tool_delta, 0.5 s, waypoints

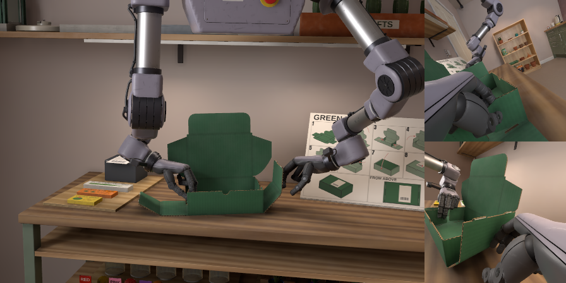R 237 423 1612, -55 83 -10, -55 -27 79, 35, tips 15 22 125, 23 73 125, 5 71 125, -11 40 66, -27 37 59. L -66 451 1585, 40 88 -26, -91 42 3, 0, tips 17 -47 121, 21 -58 126, 5 -56 128, -12 -43 56, -28 -41 51. Base. Camera 495, 0 18 98, 100 -2 0

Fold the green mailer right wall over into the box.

R554544522492478418514t500493500i501509500m500506500r500500500l500500499 L499500506501501499500t501479489i498519492m500518489r500501500l500501500 B501500500
